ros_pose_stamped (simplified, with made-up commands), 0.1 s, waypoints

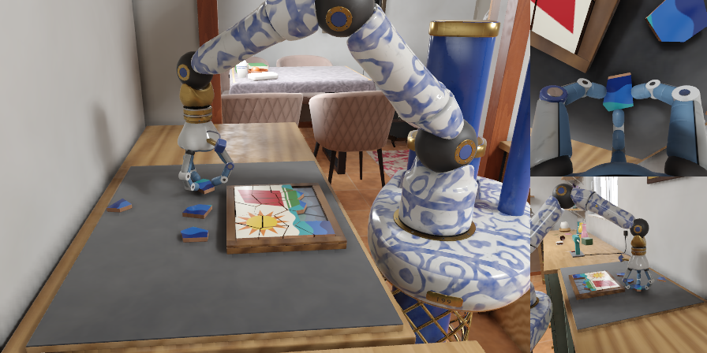R 171 -482 27, 0 0 -100, 48 -88 0, 38, tips 0 -27 133, 23 14 133, -23 13 132. Base. Camera 941 0 407, -85 -37 -37, -39 92 0
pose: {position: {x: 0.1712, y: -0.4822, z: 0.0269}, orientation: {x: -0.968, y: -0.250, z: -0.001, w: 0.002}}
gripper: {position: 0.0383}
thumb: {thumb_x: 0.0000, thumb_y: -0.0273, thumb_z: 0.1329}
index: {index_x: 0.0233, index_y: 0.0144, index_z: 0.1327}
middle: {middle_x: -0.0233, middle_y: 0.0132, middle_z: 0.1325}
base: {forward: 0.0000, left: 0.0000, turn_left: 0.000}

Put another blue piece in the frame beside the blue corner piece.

pose: {position: {x: 0.1751, y: -0.4686, z: 0.0446}, orientation: {x: -0.968, y: -0.251, z: -0.001, w: 0.001}}
gripper: {position: 0.0234}
thumb: {thumb_x: 0.0000, thumb_y: -0.0232, thumb_z: 0.1308}
index: {index_x: 0.0175, index_y: 0.0100, index_z: 0.1296}
middle: {middle_x: -0.0183, middle_y: 0.0112, middle_z: 0.1296}
base: {forward: 0.0002, left: -0.0002, turn_left: 0.000}
